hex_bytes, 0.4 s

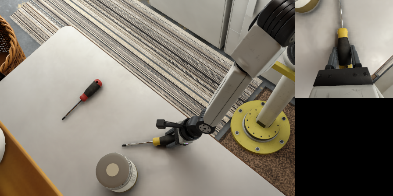R -63 908 247, -63 78 -5, -8 0 100, 33. Camera 927, -14 90 40, 99 15 0

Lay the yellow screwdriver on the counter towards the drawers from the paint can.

80080080080080080000D
